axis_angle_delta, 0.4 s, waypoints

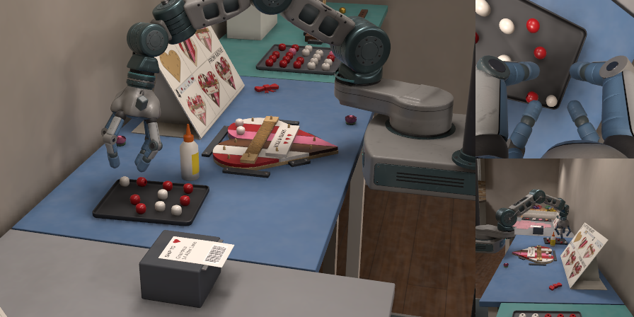R 655 296 86, 11 32 -94, 95 -32 0, 60, tips 0 -40 157, 39 0 157, 0 40 157, -40 0 157. Base. Camera 2 1707 783, 25 -87 -41, -96 -27 -1

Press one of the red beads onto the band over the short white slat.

position: 0.4 -0.7 -0.2; gripper: 6.0; thumb: 0.0 0.1 0.0; index: 0.0 0.0 0.0; middle: 0.0 0.0 0.0; ring: 0.0 0.0 0.0
base: 0.0 0.0 0.0
